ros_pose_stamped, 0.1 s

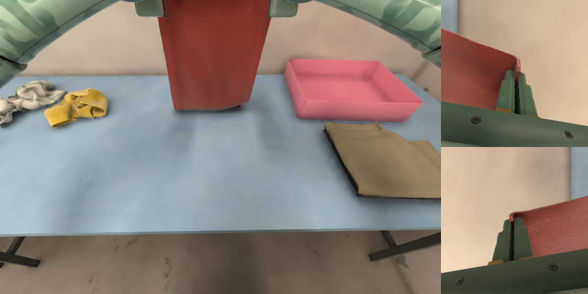R 723 -123 395, 95 -1 -30, -30 -1 -95, 3. L 723 137 397, 95 2 -30, 30 0 95, 3. Base. Head 0 50. Camera 179 0 486, 64 0 -77, 0 -100 0
right_pose: {position: {x: 0.7230, y: -0.1229, z: 0.3954}, orientation: {x: -0.572, y: 0.568, z: -0.423, w: 0.414}}
right_gripper: {position: 0.0026}
left_pose: {position: {x: 0.7226, y: 0.1372, z: 0.3966}, orientation: {x: 0.565, y: 0.576, z: 0.422, w: 0.413}}
left_gripper: {position: 0.0030}
base: {forward: 0.0000, left: 0.0000, turn_left: 0.000}
head: {pan: -0.002, tilt: 0.872}

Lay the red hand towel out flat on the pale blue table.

right_pose: {position: {x: 0.6951, y: -0.1227, z: 0.3693}, orientation: {x: -0.583, y: 0.583, z: -0.407, w: 0.394}}
right_gripper: {position: 0.0003}
left_pose: {position: {x: 0.6957, y: 0.1373, z: 0.3695}, orientation: {x: 0.578, y: 0.589, z: 0.405, w: 0.395}}
left_gripper: {position: 0.0004}
